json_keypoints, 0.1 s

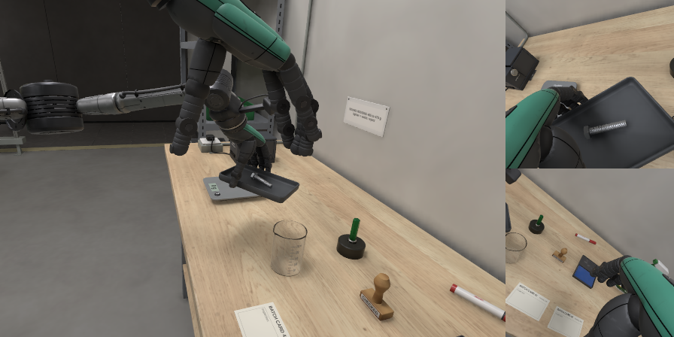R 511 7 349, 0 0 -100, 100 0 0, 96, tips 15 -12 123, 21 106 124, 4 106 125, -13 107 122, -28 104 102. L 641 315 167, 2 -13 -99, -74 -66 7, 96, tips 0 11 121, 23 -111 120, 4 -110 122, -13 -109 119, -29 -106 101. Camera 426 -265 432, 32 87 -37, 94 -32 6
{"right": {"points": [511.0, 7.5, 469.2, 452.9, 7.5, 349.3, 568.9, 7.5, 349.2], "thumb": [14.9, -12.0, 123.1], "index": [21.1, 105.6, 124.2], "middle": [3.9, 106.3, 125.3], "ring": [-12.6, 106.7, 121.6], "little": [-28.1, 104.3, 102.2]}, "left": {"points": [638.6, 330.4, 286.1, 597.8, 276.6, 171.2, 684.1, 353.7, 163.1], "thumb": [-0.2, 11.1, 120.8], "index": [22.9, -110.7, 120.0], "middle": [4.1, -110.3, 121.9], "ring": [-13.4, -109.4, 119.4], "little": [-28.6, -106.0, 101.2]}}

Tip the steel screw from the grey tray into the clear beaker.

{"right": {"points": [511.2, 6.9, 469.2, 453.0, 7.0, 349.3, 569.0, 6.9, 349.1]}, "left": {"points": [651.3, 325.5, 300.7, 594.1, 285.7, 188.2, 690.9, 339.4, 175.2], "thumb": [1.4, -20.4, 125.1], "index": [22.0, -98.3, 123.5], "middle": [4.2, -100.2, 123.6], "ring": [-12.5, -98.0, 121.8], "little": [-29.4, -108.0, 99.5]}}
